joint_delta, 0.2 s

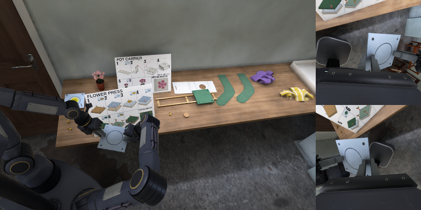R joints 33 23 44 103 -7 68 -4, 398 -144 255, -16 46 -87, 28 -82 -49, 14. L joints -27 14 5 121 0 32 51, 354 -16 256, 16 -46 -87, 29 -83 48, 13. Torso joints 567. Base. Camera 25 -428 1172, 57 22 -79, 46 -88 9

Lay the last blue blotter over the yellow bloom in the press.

R499500501501502499502498 L500501501500501498499498 B493509496
